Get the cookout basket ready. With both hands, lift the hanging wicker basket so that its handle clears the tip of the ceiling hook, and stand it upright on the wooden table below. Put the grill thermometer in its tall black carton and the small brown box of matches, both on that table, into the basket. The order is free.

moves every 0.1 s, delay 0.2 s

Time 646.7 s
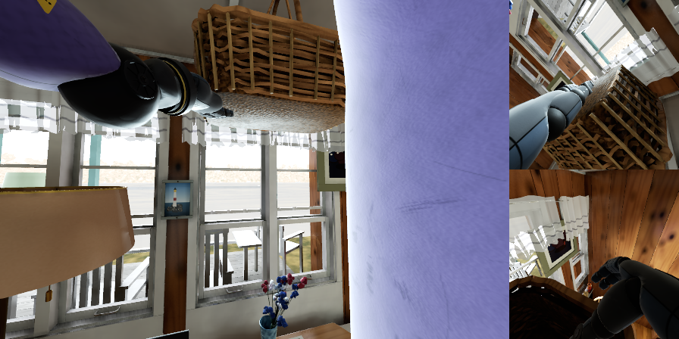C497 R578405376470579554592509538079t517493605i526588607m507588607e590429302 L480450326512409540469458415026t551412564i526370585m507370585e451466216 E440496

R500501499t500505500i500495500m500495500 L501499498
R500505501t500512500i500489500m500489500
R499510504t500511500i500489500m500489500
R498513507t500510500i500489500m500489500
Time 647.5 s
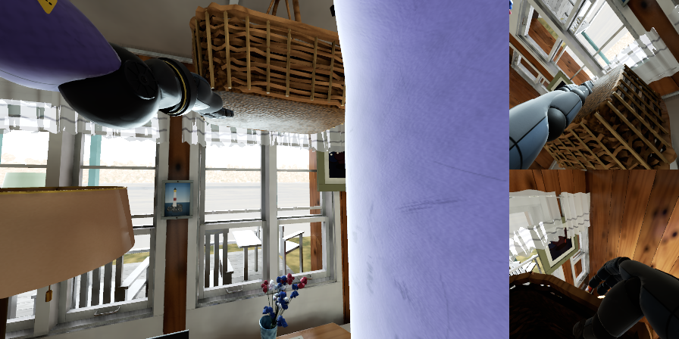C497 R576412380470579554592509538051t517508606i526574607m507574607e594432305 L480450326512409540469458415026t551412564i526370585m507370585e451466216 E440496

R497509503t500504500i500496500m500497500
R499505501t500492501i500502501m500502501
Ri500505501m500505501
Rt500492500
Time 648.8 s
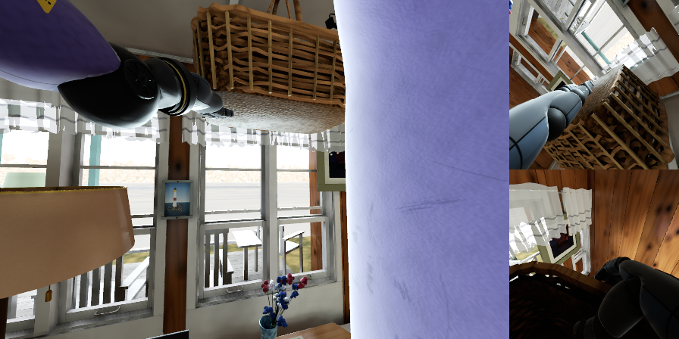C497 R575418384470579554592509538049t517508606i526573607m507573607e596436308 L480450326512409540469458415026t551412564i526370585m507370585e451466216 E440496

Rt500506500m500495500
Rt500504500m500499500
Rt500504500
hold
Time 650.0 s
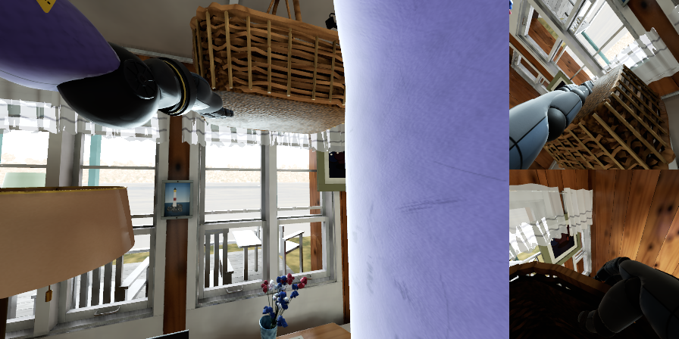C497 R574418384470578554592509538035t517521606i526572607m507572607e597437308 L480450326512409540469458415026t551412564i526370585m507370585e451466216 E440496

R501498496
R501498495499499499500t500503500
R502497494498498499500 L501496497
R502497493498497500500t500502500 L501494497e499503500
R501498493499497500500t500502499i500496500m500498500 L501491496e497504499
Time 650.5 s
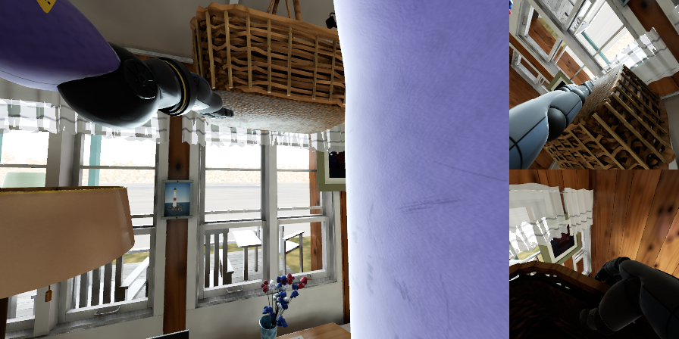C497 R575418383470579553592508539032t517524606i526572607m507572607e597436307 L480450326512409540469458415026t551412564i526370585m507370585e451466216 E440496

R501498495499498500500t501512496i500489498m500494499 L501490496e497503499
R501498496t502520492i500482496m500490498 L501490496e498503500
Rt502524490i500480495m500489498 L501492497e499503500
Rt502524490i500480495 Le500503501
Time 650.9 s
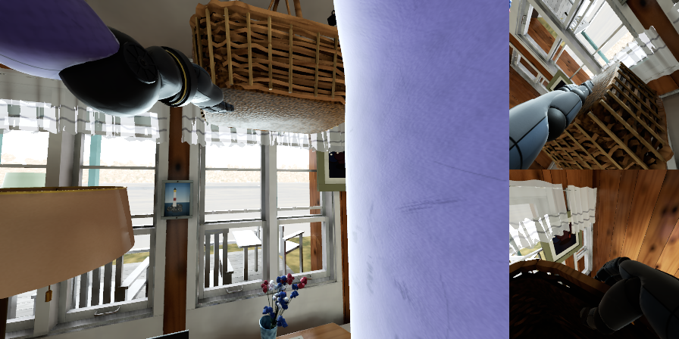C497 R575418382468580550590509542029t517526605i526570607m507570607e597437307 L480447325512409540469458415026t551412564i526370585m507370585e449467216 E440496

Rt502525489m500490498
R500498497
hold
hold
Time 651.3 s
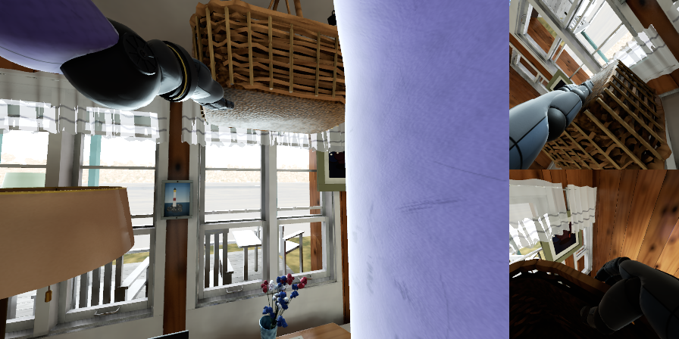C497 R575418382468580550590510542027t518527605i526569606m507569606e597436307 L480446325512409540469458415026t551412564i526370585m507370585e449467215 E440496

hold
hold
L500498496
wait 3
L501497497
L501495497e500504501
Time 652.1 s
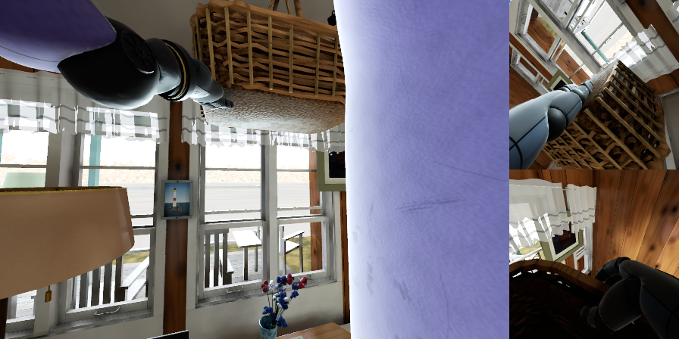C497 R575418382468580550590510542026t518527605i526569606m507569606e597436307 L480446325512409540469458415026t551412564i526370585m507370585e448467215 E440496

L500492497e499505501
R500497496 L499490497499500501500e498503499
R499496496501500500500 L499488496e499500499
R499495495502500501500 L498488495e499500499
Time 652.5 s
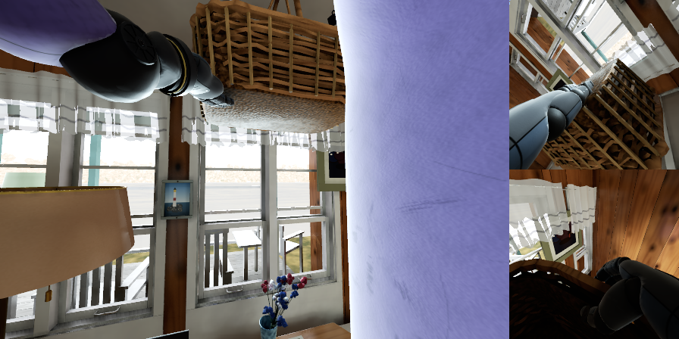C497 R575418382468580550590510542026t518527605i526569606m507569606e597436307 L480444325512409540469458415026t551412564i526370585m507370585e448468215 E440496

R498494495502500502500 L498487495500500501500e499499499
R499493495501500502500 L498485494500500502500e498498497
R501494495t501524490 L499485494499500502500e499496498
R502495495500500501500 L500487495e501495498
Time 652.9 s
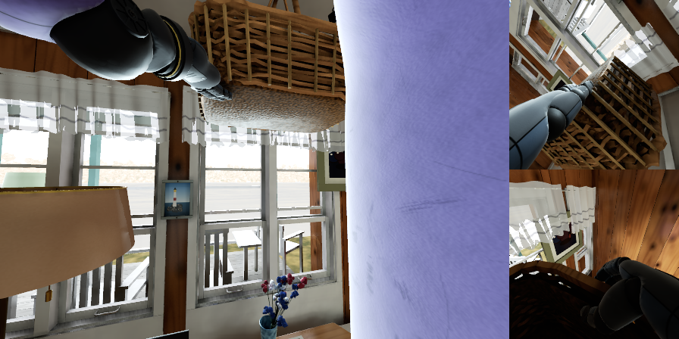C497 R574417381467579551590511541026t518527605i526569606m507569606e597436307 L479439324514410542470456416028t551412564i526369583m507369583e447468214 E440496

R502495495 L501489495500500501500i500502502m500502502
R501496496500500501500 L501492496i500502503m500502503
hold
hold
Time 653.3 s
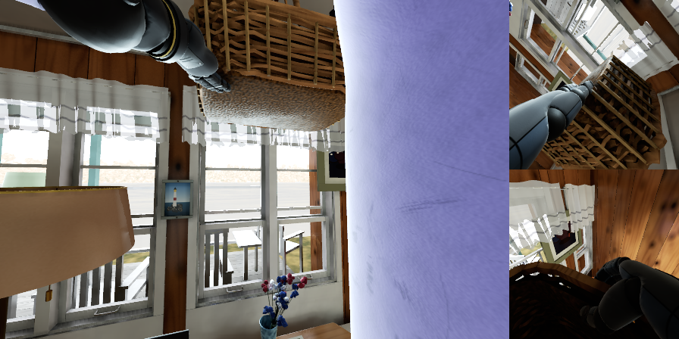C497 R575415380466579551590513541026t518527605i526569606m507569606e596435306 L479435323516411543470454416027t551412564i526369583m507369583e446465212 E440496

Rt500525489i500481495
Li500503504m500503504
L502497496i500503504m500503504
R501497496 L502495496i500504504m500504504
R501496496 L501493496
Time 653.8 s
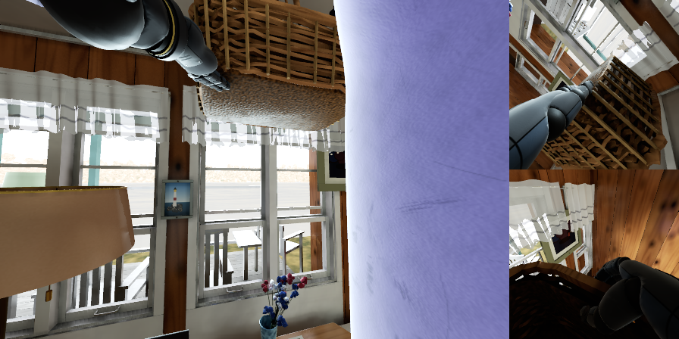C497 R575415380465579551590514541026t518527605i526569606m507569606e596434306 L479435323516411544471454416027t551412564i526370585m507370585e446464212 E440496

R502495496500500501500 L501489495500500501500
R502495495 L502486494499500501500i500500499m500500499
R503494495499500501500 L502484494499500501500
R505494495499500502500t499524490 L504484495499501502500
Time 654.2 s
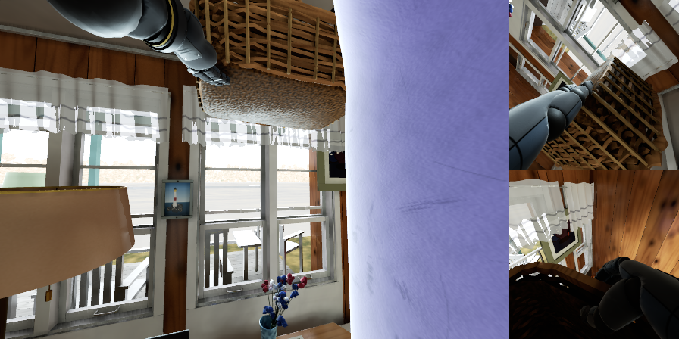C497 R575414380464579550590515540026t518527605i526569606m507569606e595434306 L479432322517412544471452417025t551412564i526372586m507372586e446463211 E440496

R508495496499500502500 L506484496500501502500i500499500m500499500
R511496497500499502500 L509485497500500502500i500499500m500499500
R513497498500499502500 L512487498i500501502m500501501
R514497498500500501500 L513489498500500501500i500503504m500503504
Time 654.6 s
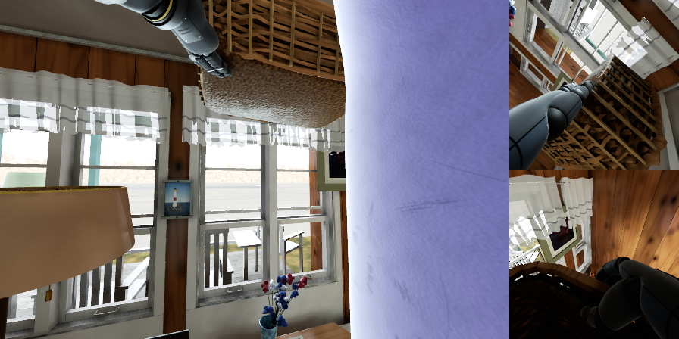C497 R577413379462579548590519539026t518527605i526569606m507569606e594433306 L481426322520414546472449418028t551412564i526369583m507369583e447459210 E440496

R511498498 L511492498500500501500t499500500
R506498498500500500500 L507494498500500501500i500503504m500503504
R502498498 Li500503504m500503504
R500497497501499500500 Li500504504m500504504
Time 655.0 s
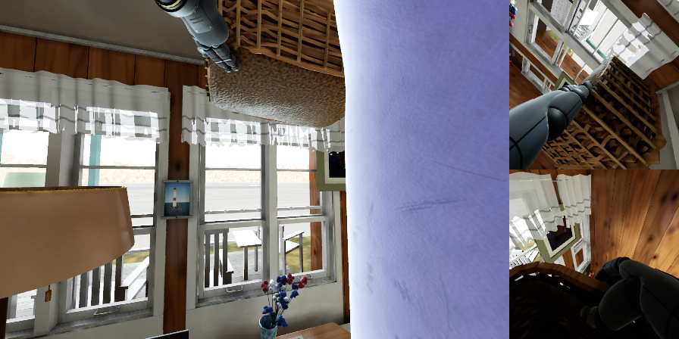C497 R582413380461579547590521539026t518527605i526569606m507569606e594433305 L485423322522415548473448419027t551412564i526369584m507369584e450455210 E440496

Li500504504m500504504
Li500503503m500503503
L501498496i500501500m500501500
R501499497 L501500496
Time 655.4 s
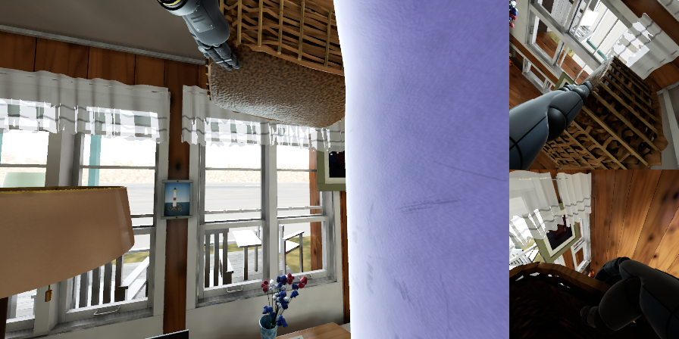C497 R582413380460579547589522539026t518527605i526569606m507569606e594433306 L485422322522415548473447419025t551412564i526372586m507372586e451455210 E440496

R501503497e501507504 L501502497i500501501m500501501e500511504
R501507498e500512505 L501506498e499518505
R501510498e499514504 L501509498i500501501m500501501e498521505
R501512497e500515502 L501511497i500502502m500502502e499523504
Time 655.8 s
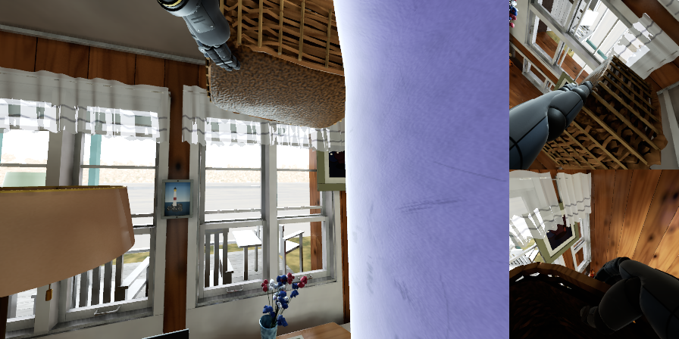C497 R582413380460579547589522539026t518527605i526569606m507569606e594433306 L485423322522415548473447419026t551412564i526371584m507371584e450455210 E440496

R500514496t498525489e500519502 L501515497e499526504
R501517496e500521502 L501517496i500501502m500501502e499527504
R501521497e502524503 L501521496e499529504
R501524497e504527504 L501524497i500502502m500502502e498530504
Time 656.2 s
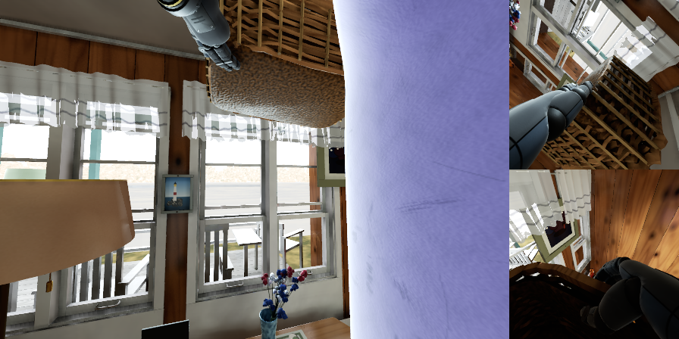C497 R582413380460579547589522539026t517527605i526569606m507569606e594433307 L485423322522415548473447419026t551412564i526371584m507371584e449457211 E440496

R501525498e505528504 L501524497i500501502m500501502e498530504
R501521498e501524502 L502520497e499528504
R500519497502499499500e500522502 L501519497i500502502e500527504
R500519496e500523502 L501520497i500501501m500501501e500527503
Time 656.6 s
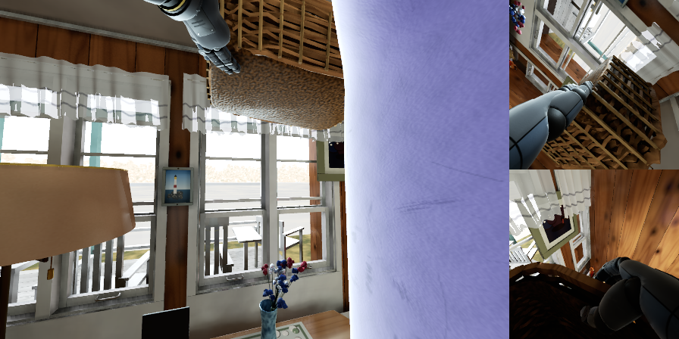C497 R583415380460579547589522539026t517527605i526569606m507569606e596435308 L485424322522415548473447419027t551412564i526370584m507370584e448459212 E440496

R500520496e499523502 L501520496e500527503
R501521497e499523503 L501520497t499499500e500527504
R501521498e499524503 L501520498i500502502e500527504
R501521498e499523502 L502520498t500499500m500502502e500527504
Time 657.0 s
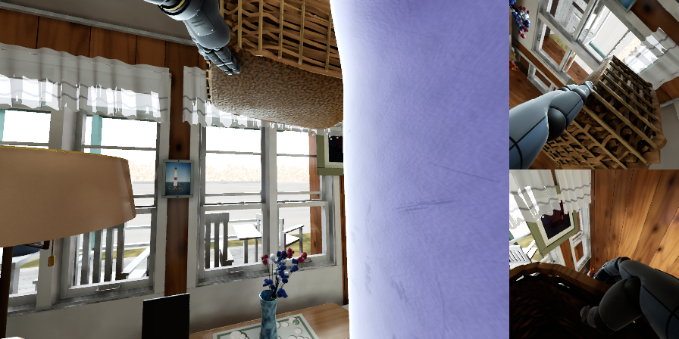C497 R582414380461579547589521539026t517527605i526569606m507569606e596435308 L485424322522415548473447419028t551412564i526369583m507369583e448460212 E440496

R500521497e499523502 L501520497e500526503
R500520496e499523502 L501521497i500503504m500503503e499526503
R500520497e499524503 L501521497t496498500m500503504e499526503
R501519497e498522503 L501519497t494498500i500503504m500503504e500526504
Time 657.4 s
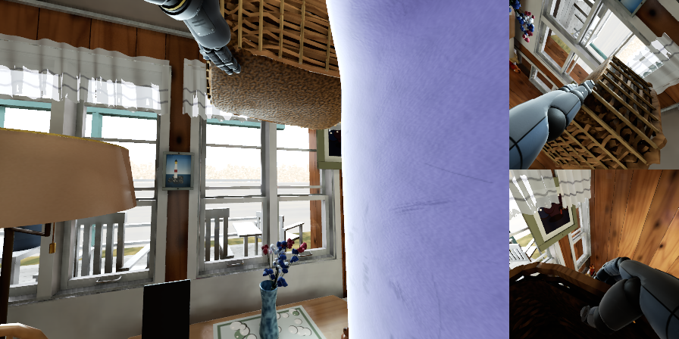C497 R582414380461579547589521539026t517527605i526569606m507569606e596435309 L485424322522415548473447419028t553413563i526369583m507369583e447460212 E440496

R501520498e498523502 L501519497t496498500i500503504e500526503
R500521498e499523502 L501520497t496499500i500503503m500503503e499526503
R500522497e500524503 L501521497t499500500e499526503
R501520497e498523503 L501519497t499500500e500525504
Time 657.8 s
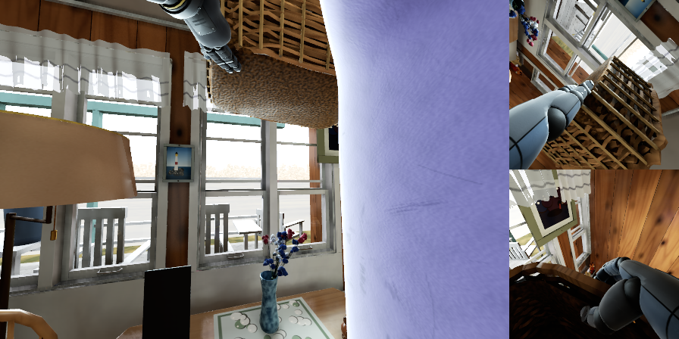C497 R583414380461579547589521539026t517527605i526569606m507569606e595435309 L486424322522415548473447419026t551412563i526370585m507370585e447460212 E440496

R501520497e498523503 L501519498t501500500e500525504
R500520497e498523503 L501520498t499500500e499525504
R500521498e499524503 L501521497t501500500e498525503
R500521498e498523502 L501520497e498525503
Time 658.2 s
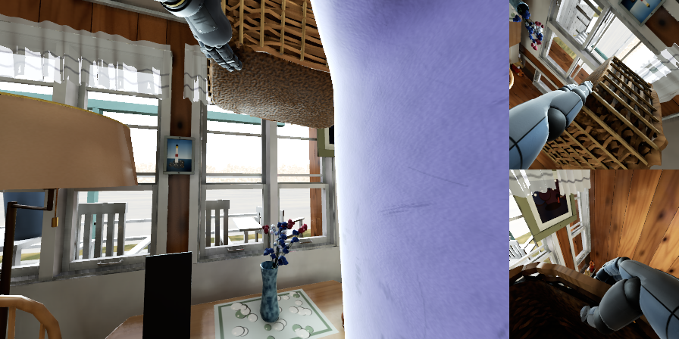C497 R583413379461579547589521539026t517527605i526569606m507569606e596435309 L486423322522415548473447419025t550411563i526371586m507371586e447460212 E440496

R500520497e498523502 L501520498e498525504
R501521497e499524502 L501521498e498525504
R501521497e499523502 L501521497m500501501e498524504
R501521498e498523502 L501521497i500501501e497525504
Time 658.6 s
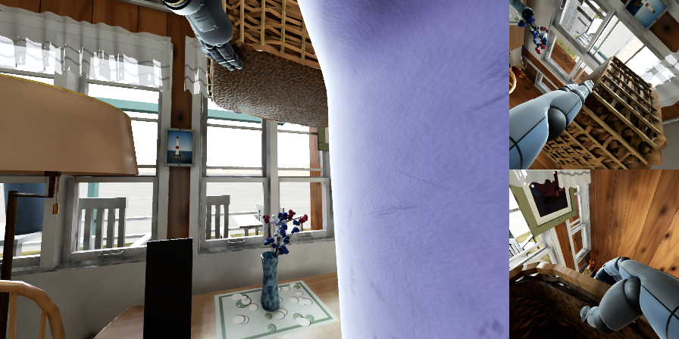C497 R584413379460579547589521540026t517527605i526569606m507569606e596435310 L486423322522415548473447419025t552412563i526371586m507371586e446459212 E440496

R500521497t497524489m501491498e498523502 L501521498e497525504
R500521497e498523501 L500520498501500499500e498524504
R501520497e497522501 L501519497i500502502m500502502e498523504
R501519497e497522501 L502519497i500502503m500502503e497523504
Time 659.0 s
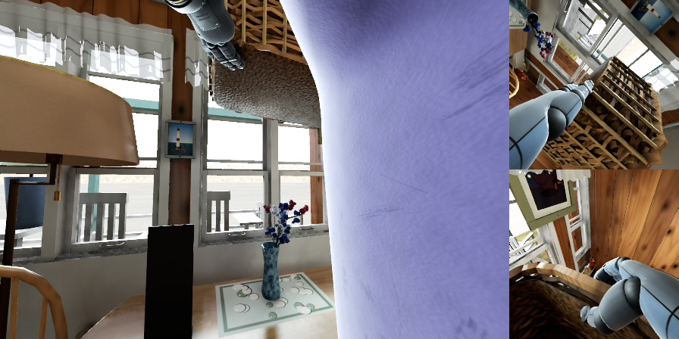C497 R584413379461579547589521539026t517527605i526569606m507569606e596435309 L487423321522415548473447419026t552412563i526371585m507371585e446458212 E440496

R501520497e497522502 L501520497e497524504
R501521498e497523502 L501520498e497524504
R501520498e497522501 L501519498i500501502m500501502e497523505
R501518497e495520500 L502517498i500501501m500501501e497522504
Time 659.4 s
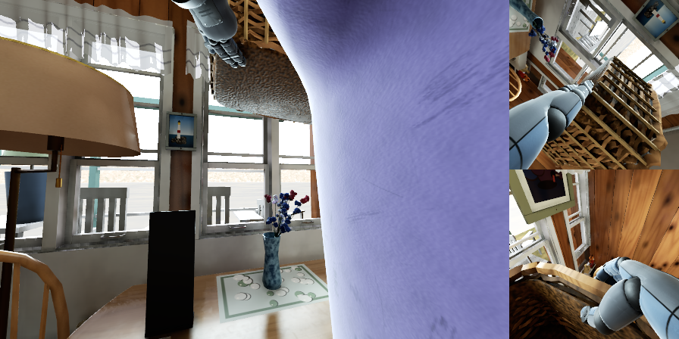C497 R586412378461579547589521539026t517526605i526569606m507569606e596434309 L488422320522415548473447419026t552412563i526370585m507370585e445456212 E440496

R501515497e492518500 L502514497i500501501m500501501e498521504
R501511497e494515501 L502511497e498518504
R501508497e498511502 L501508497
R502506496e501508502 L502504497i500502502m500502502
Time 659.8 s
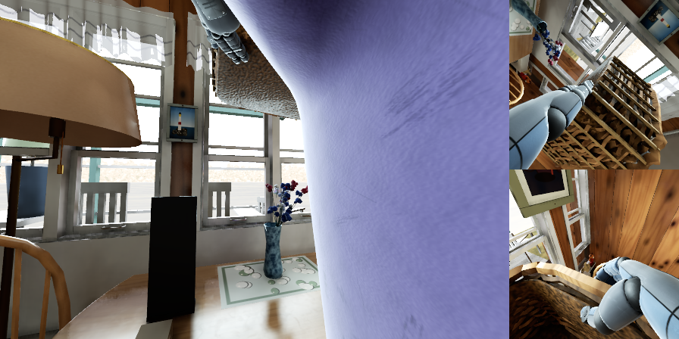C497 R587409377461579547589521539026t517527605i526569606m507569606e595433308 L490419320522415548473447419027t552412563i526370584m507370584e445454212 E440496

L502502497
R501500498 L502500498i500501501m500501501
Li500503502m500502502
Li500503503m500503503
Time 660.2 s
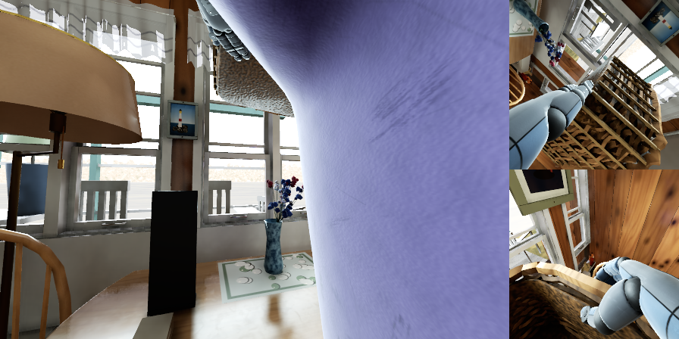C497 R588409377460579547589521540027t517526605i526569606m507569606e595433307 L491419319522415548473447419027t552412563i526370584m507370584e445453212 E440496

hold
Li500503504m500503503
Li500503504m500503504 E543519
Li500503504m500503504
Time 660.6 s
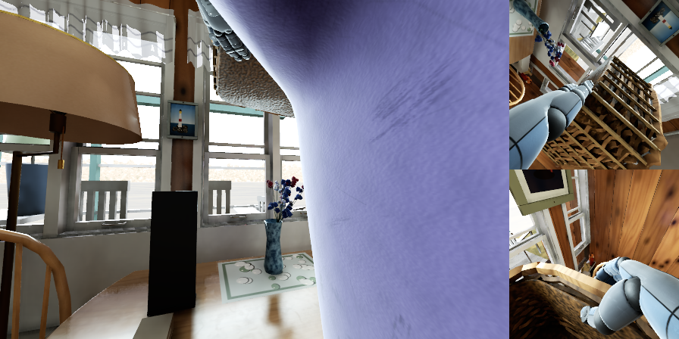C497 R588409377461579547589521540027t517526605i526569606m507569606e595434308 L491419319522415548473447419026t552412563i526371585m507371585e445453212 E440496

Li500502503m500502503
Li500501501m500501501
hold
hold
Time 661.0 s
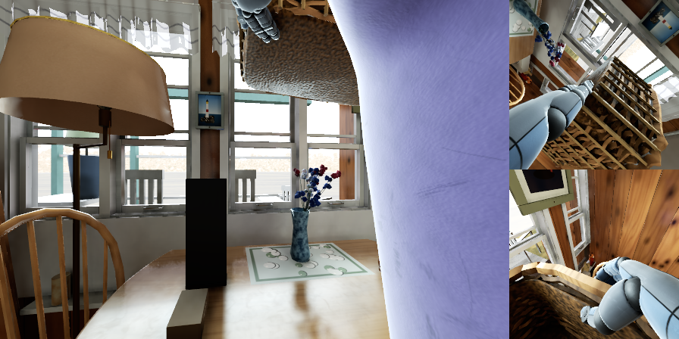C500 R608408363468579552594521526026t517527605i526569606m507569606e606432293 L504418320528415545462447424025t552412563i526371586m507371586e443452220 E448500

Lm500501501 E501507
E502528
E503555
E505574
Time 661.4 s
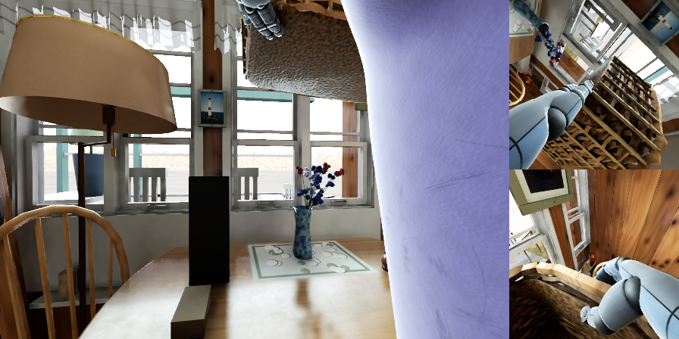C501 R609407362468579553594521526026t517527605i526569606m507569606e606432292 L505417319529415545461447424026t552412563i526370585m507370585e443451221 E449501

E504570
E503547
hold
hold
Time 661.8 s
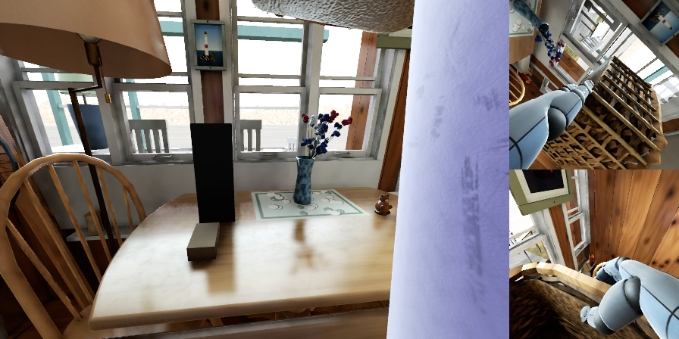C518 R612400359469579553595521524026t517527605i526569606m507569606e608425290 L506410319529415544460447425026t552412563i526370584m507370584e443445221 E449517

hold
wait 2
Rt496524490m501491499
R500499497 L500498498
R499503498e498504502 L499503498e498514506
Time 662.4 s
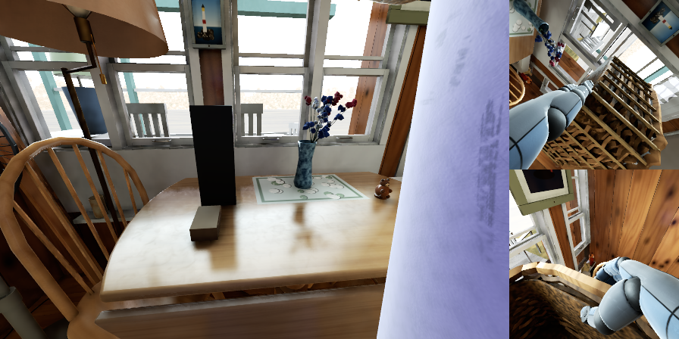C521 R612399359469579553595521524026t517527605i526569606m507569606e608423289 L507409319530415544460447425026t552412563i526370584m507370584e443443221 E450520

R498510499e496511503 L499511499e496523507
R497518500e495519503 L498519500e495528508
R499523499e499525503 L499522499e495529508
R500526498501499499500e502528503 L500526498e494531508
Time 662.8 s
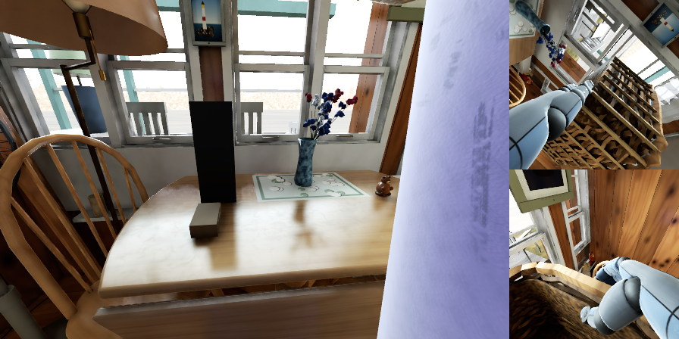C520 R612399359469579553595521524027t517526605i526568606m507568606e608422289 L506409319529415544460447425026t552412563i526370584m507370584e442444222 E450520

R501525497e501527503 L501524497e494529508
R501522497e498524502 L501521497e495526507
R500520497e497523502 L501519497e496524507
R501518496e495522502 L501518497e496523507
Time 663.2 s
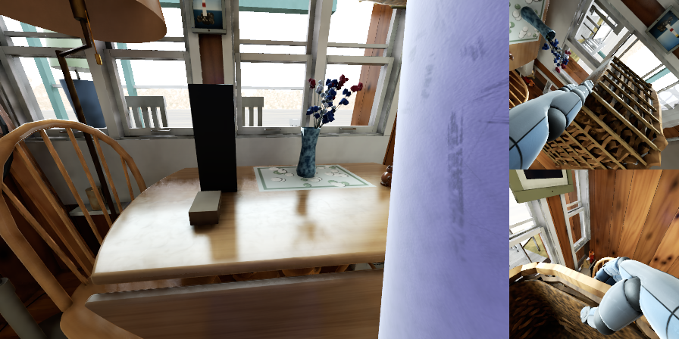C521 R613400358469579553595521524027t517526605i526568606m507568606e609423289 L507410318530415544460447425026t552412563i526370584m507370584e441444223 E450520

R502514495e491518502 L502512496e498520506
R503507495e494510501 L503504496
L503499496m500502502
R502497496
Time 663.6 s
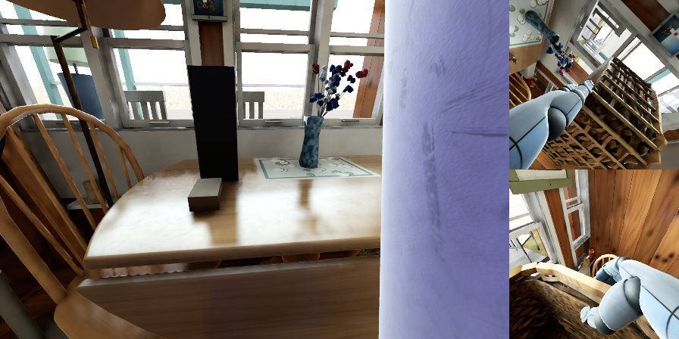C521 R615397356469579553595521524027t517526605i526568606m507568606e608421288 L509407316529415544460447425026t552412563i526370584m507370584e440442224 E450520

hold
Li500502503m500502503
hold
R500501498 L500500498
